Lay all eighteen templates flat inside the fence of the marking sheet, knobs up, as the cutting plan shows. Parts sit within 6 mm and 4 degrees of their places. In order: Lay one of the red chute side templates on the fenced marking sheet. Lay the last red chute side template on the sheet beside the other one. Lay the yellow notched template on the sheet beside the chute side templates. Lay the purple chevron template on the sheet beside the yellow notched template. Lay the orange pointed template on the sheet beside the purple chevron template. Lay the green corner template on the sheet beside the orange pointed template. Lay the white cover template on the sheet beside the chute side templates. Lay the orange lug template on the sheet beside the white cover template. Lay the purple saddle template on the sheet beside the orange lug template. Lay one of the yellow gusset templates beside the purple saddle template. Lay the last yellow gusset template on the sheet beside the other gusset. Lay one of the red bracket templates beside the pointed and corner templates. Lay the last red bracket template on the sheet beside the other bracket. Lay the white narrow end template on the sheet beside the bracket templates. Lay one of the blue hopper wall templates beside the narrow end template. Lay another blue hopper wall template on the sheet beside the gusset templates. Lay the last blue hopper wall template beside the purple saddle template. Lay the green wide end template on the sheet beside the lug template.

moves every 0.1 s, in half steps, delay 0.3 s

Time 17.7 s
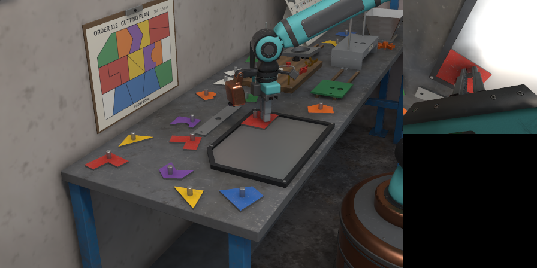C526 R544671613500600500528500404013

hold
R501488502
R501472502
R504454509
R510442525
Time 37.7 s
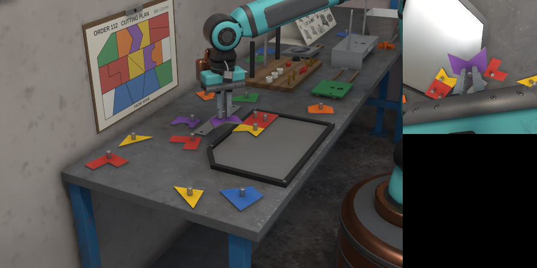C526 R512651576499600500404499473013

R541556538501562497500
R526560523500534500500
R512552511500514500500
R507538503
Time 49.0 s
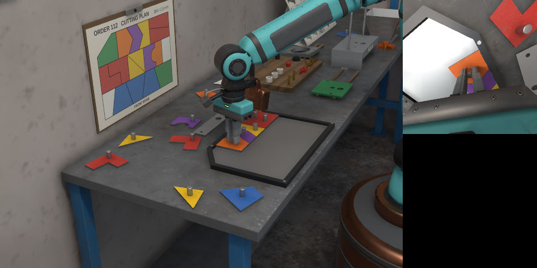C526 R517671577500600500433500574013

R501490502
R501474502
R504456509
R506448523500502500500
R513450554500504500500
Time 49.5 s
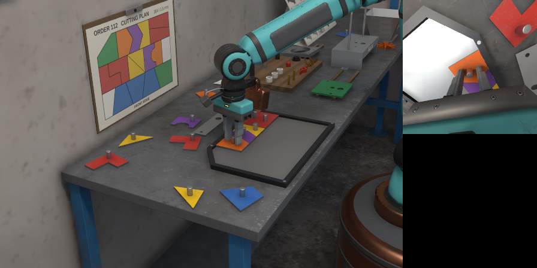C526 R517670577500600500433500574030

R519460591500508500500
R527470624500510500500
R530482642500512500500
R532490648501510502500
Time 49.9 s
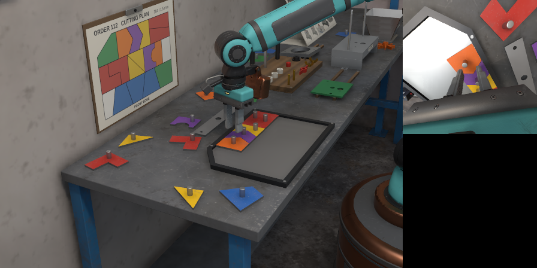C526 R518662582500600500434500575030

R533496650501510502500
R531498651503512501500
R532498653502512499500
R532498653502512499500
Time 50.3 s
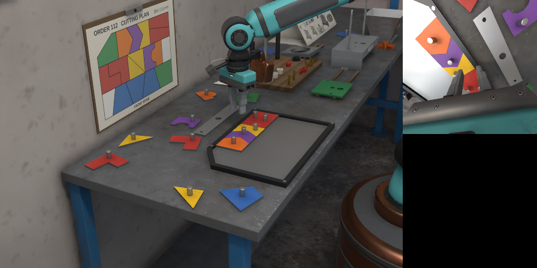C526 R523660607500600499439501579030

R532498653502512499500
R529500645503512501500
R527502634503510501500
R524506612503508501500
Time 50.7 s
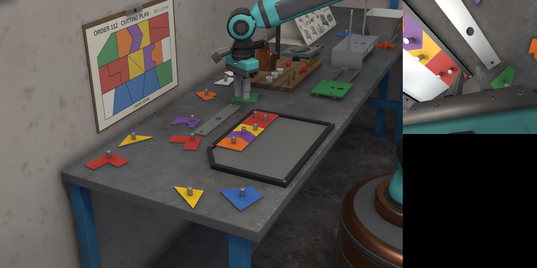C526 R528659637500600499446501584030

R519508591
R515512567
R509514545
R505512525
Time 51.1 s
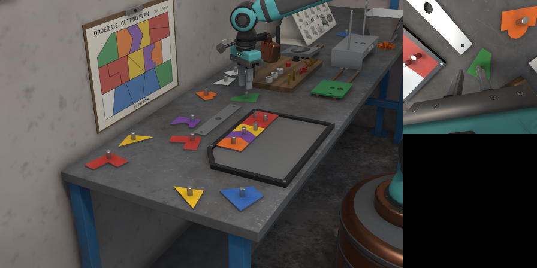C526 R532661658500600500450500587030

R502506511500502500500
hold
R503498501
hold
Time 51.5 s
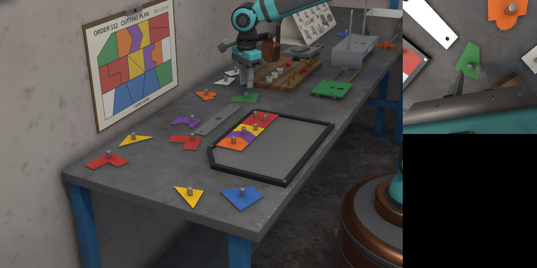C526 R533663665500600500450500587030

hold
hold
hold
R501498497
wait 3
R501516497
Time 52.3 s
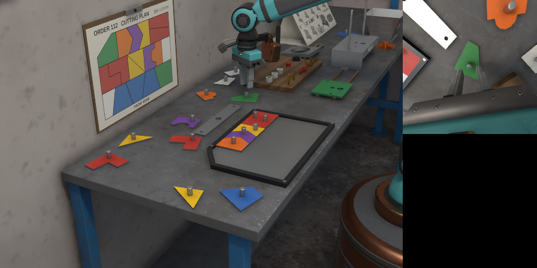C526 R533663665500600500451500587030

R502534496
R502546496
R503546498
R502532499
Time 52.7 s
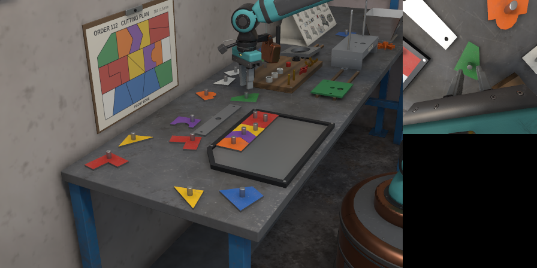C526 R533665664500600500451500587030

R502518499500500500470
R502506499
hold
hold
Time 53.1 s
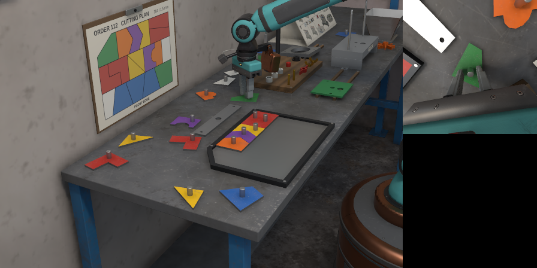C526 R533672664500600500451500587030

R500496500
R500482500
R502464499501498502500
R502442492501494502500
R497432478500488500500
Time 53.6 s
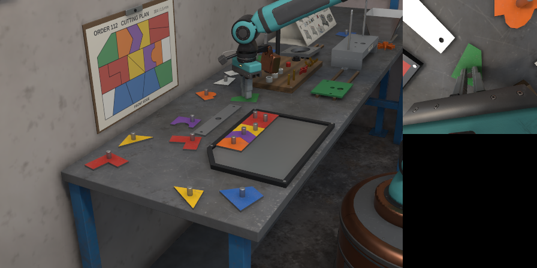C526 R533672664500600500451500587013

R487434443500476500500
R479448405500464500500
R471466374500454500500
R467478357500448500500
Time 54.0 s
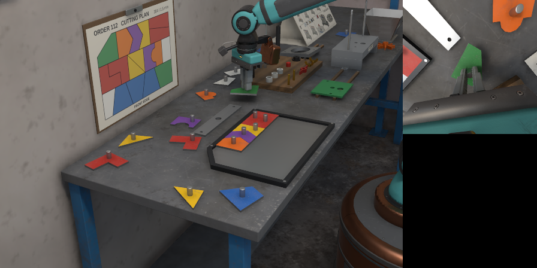C526 R533663662500600500447500585013

R466490351498446501500
R466494349498446501500
R468498347497446499500
R468498347497446499500
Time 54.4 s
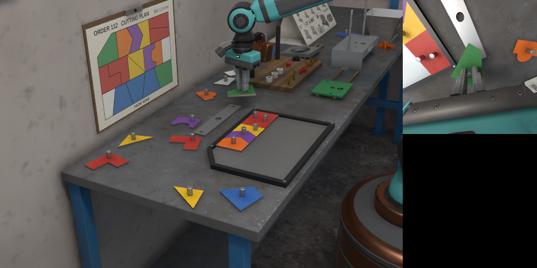C526 R528657640500600501426499567013

R466498349497444499500
R466498349498444501500
R466498349498446501500
R466500349498446501500
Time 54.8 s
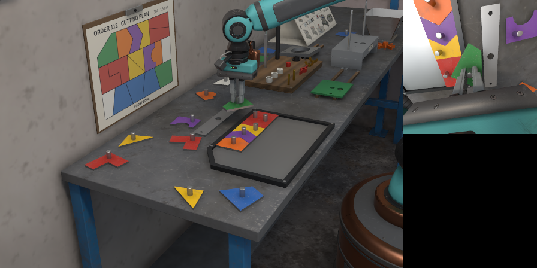C526 R522657613500600501408500539013

R467502350498446501500
R468504355498448501500
R472508371498458501500
R475514393497468499500
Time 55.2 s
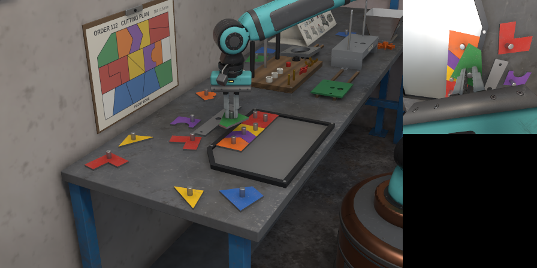C526 R515657583500600501400500502013

R484524428497480499500
R490536458
R498536482
R501530494
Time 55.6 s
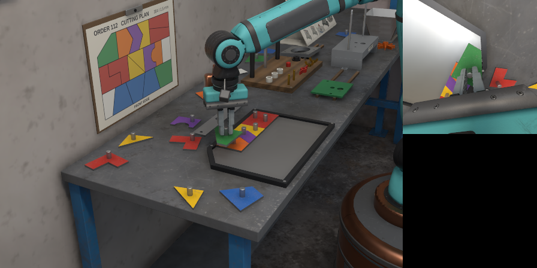C526 R511659564500600500402500481013

R502518499
hold
hold
hold
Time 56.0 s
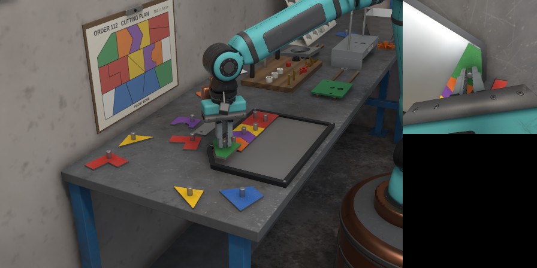C526 R510666560500600500402500478013

hold
hold
R502496503
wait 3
R503506501
R504514499
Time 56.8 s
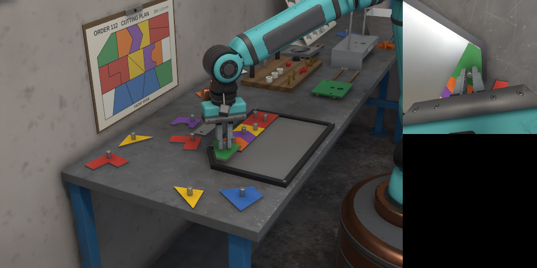C526 R510667560500600500402500478013

R504520499
R503516501
R499510503
R498506504
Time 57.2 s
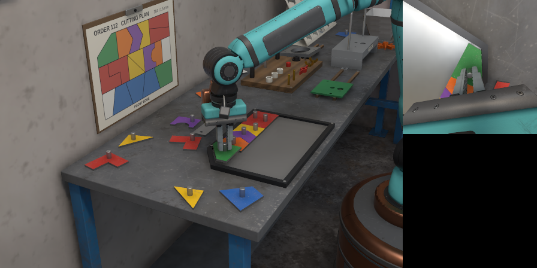C526 R510669560500600500402500478013

hold
hold
hold
R501496502501500502517
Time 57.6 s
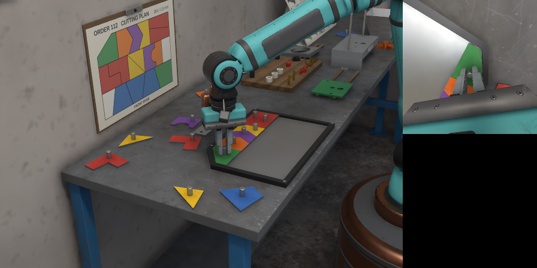C526 R510671561500600500402500478013

hold
hold
hold
R503496501
R503482501
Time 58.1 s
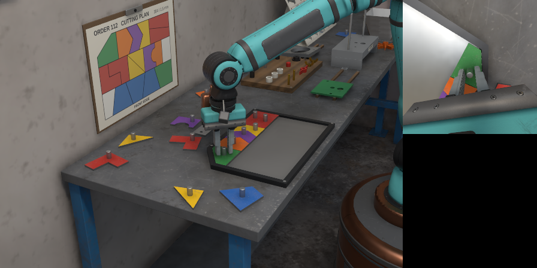C526 R510671561500600500402500478030

R503466505
R504452517
R504450538
R505458577
R506468615
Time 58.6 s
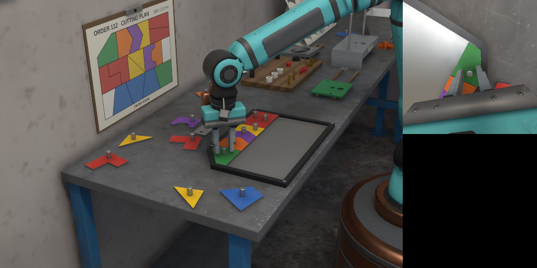C526 R510669561500600500402500478030

R509476640500502500500
R508482650500506500500
R509490654500512500500
R510494656500518500500
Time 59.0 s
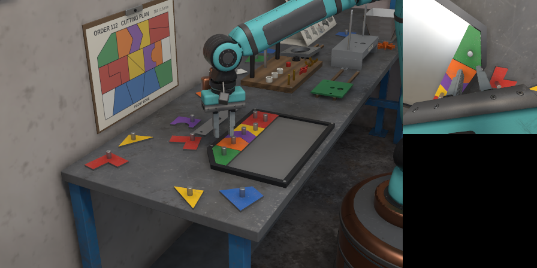C526 R510662572500600500402500478030

R511496657502522499500
R510498656503524501500
R508498657503524501500
R510498659503524501500
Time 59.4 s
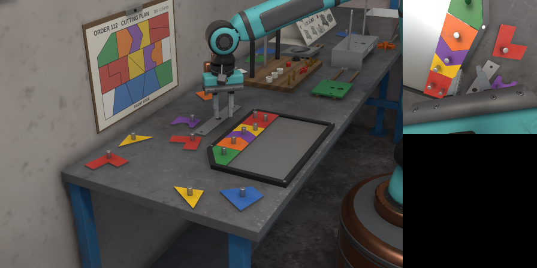C526 R511660599500600499401500484030

R510498659502524499500
R511498657502524499500
R510498656500524500500
R510498656501524502500
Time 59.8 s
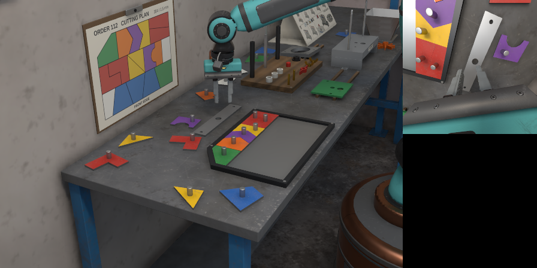C526 R512659627500600499400500499030

R508500657503524501500
R511500657503524501500
R513498656502524499500
R517498656502524499500
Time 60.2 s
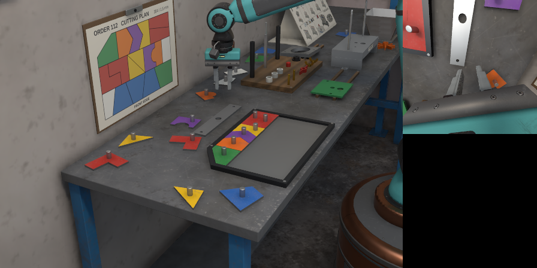C526 R513659658499600499401500515030

R522500655502524499500
R526498654503524501500
R532498653503524501500
R539498648502522499500
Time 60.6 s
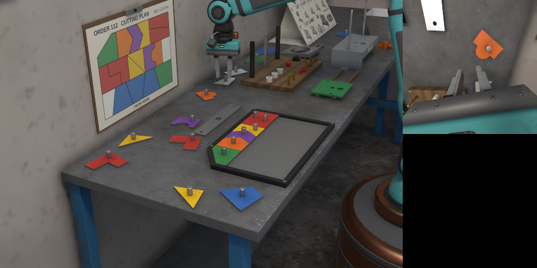C526 R515659682500600499404500528030

R544500637502522499500
R545504622502520499500
R541506598503514501500
R532510575502510499500
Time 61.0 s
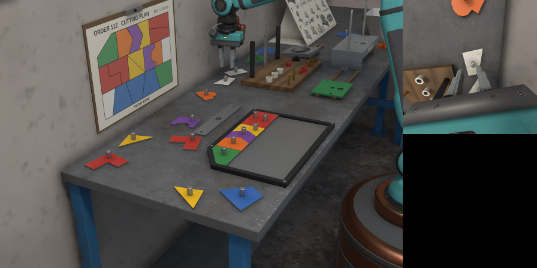C526 R520659709500600500409500541030

R522514550
R514514531
R507510514
hold
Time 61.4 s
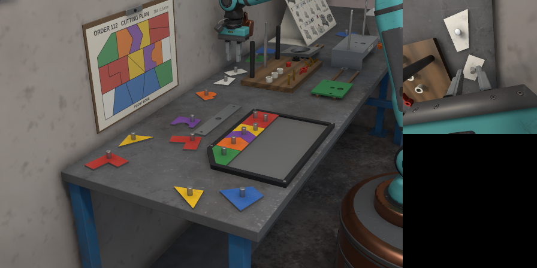C526 R527661728500600500413500550030

R502500499501500502500
hold
hold
R501514494
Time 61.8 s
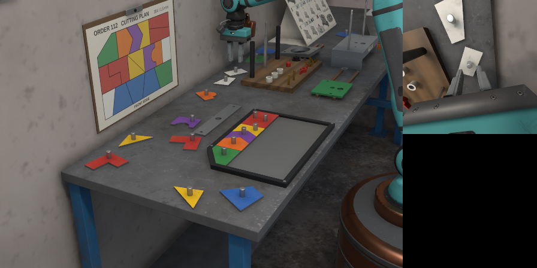C526 R528663733500600500414500551030

R500532493
R500546493
R502546496
R501532497
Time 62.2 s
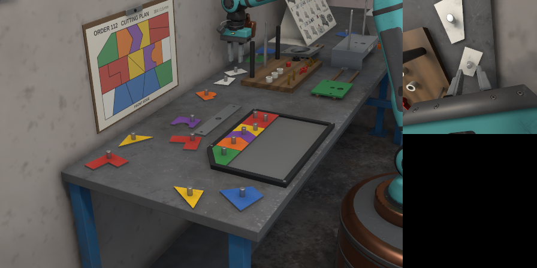C526 R528664733500600500414500551030

R503518498500500500470
R501504497
hold
hold
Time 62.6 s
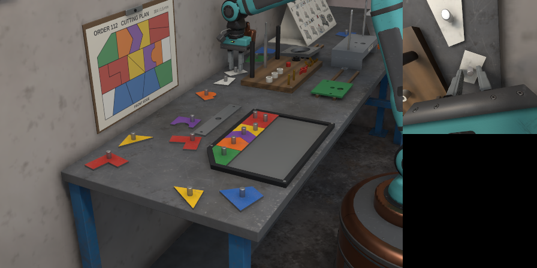C526 R528672732500600500414500551030

R502494499
R502480499
R501462497500498500500
R499438488500492500500
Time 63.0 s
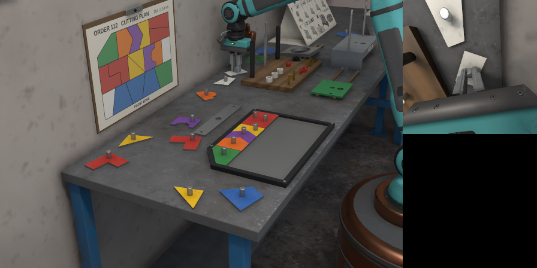C526 R528673732500600500414500551013

R497422475500482500500
R490416444500464500500
R484418409500448500500
R479428378500436500500
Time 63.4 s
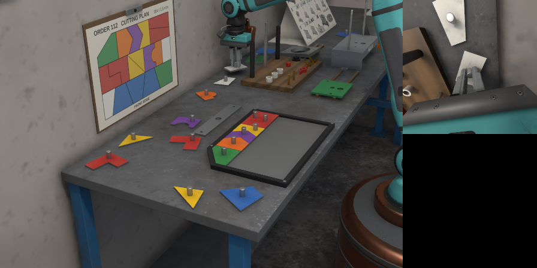C526 R528666731500600500413500549013

R479438364500432500500
R485452355500430500500
R494462351498430501500
R509474348498430501500
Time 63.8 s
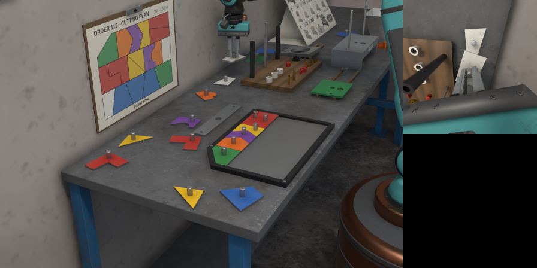C526 R526652715500600500402500518013

R522484349498430501500
R536494351500430500500
R545502355499430498500
R554510356497430499500
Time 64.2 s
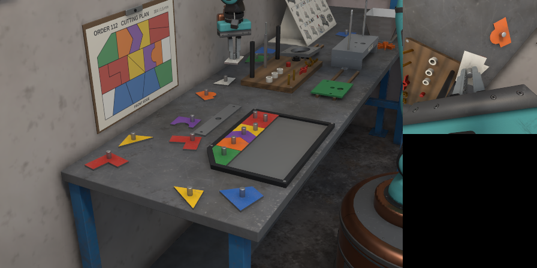C526 R526646686500600501405500470013

R561516359497430499500
R566520363498430501500
R570522365498430501500
R573526367498430501500
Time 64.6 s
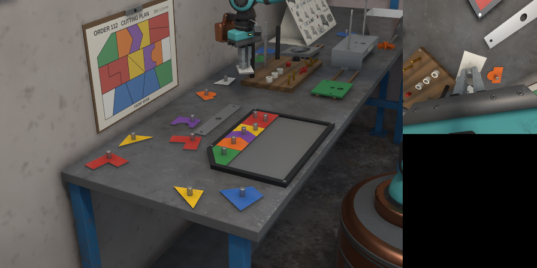C526 R535648660500600500426500432013

R575528368499430498500
R573530370499430498500
R569532375497434499500
R562534389497444499500
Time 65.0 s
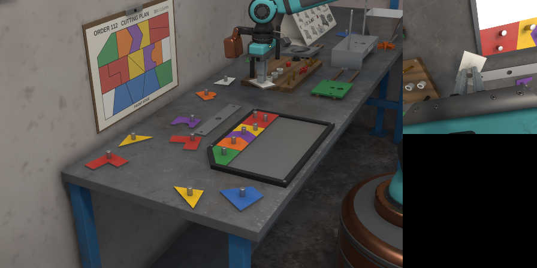C526 R545652639500600501457500410013

R552534410497460499500
R536538439497476499500
R521542464
R510540483
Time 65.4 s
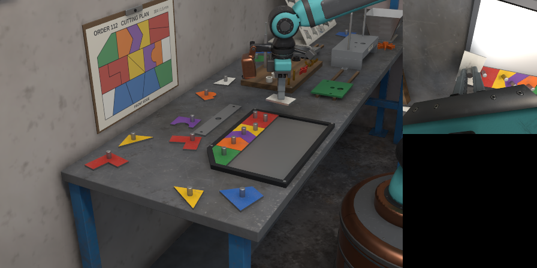C526 R557657618500600500494500400013

R505532494500500500500
R503518498
hold
hold
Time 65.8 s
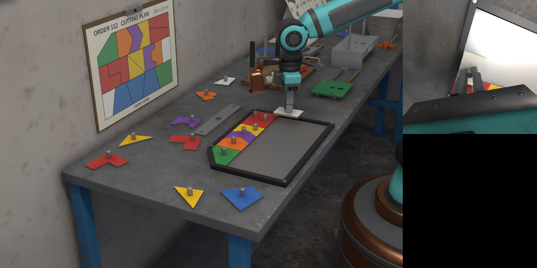C526 R561665612500600499502499400013

hold
R501508502
R500518500500498500500
R500522500
R500520500
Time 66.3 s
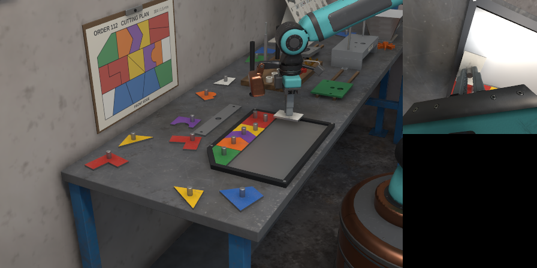C526 R561667612500600500502500400013

R499512503
R501506504
R501502504
hold
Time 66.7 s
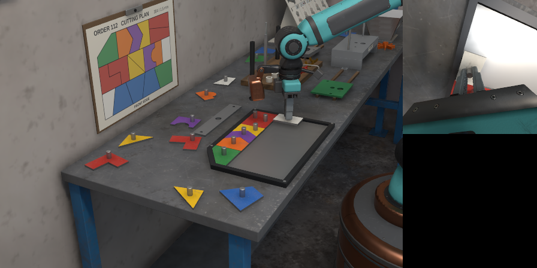C526 R561670612500600500503500400013

R501498502
hold
hold
R503498501500500500517
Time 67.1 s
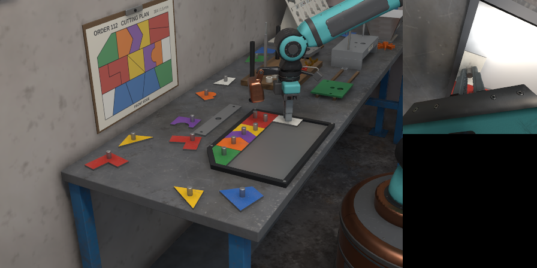C526 R561671612500600500503500400013

hold
hold
hold
R502488499
R502474499
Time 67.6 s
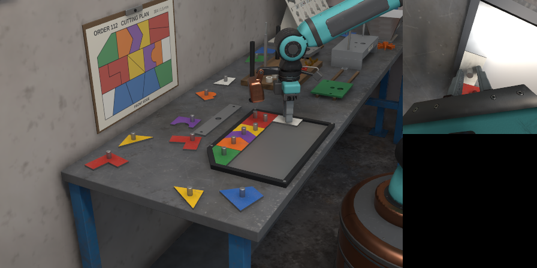C526 R561671613500600500503500400030

R496458505501498502500
R487448516501492502500
R466450538500482500500
R439458564500468500500
R415472588500458500500
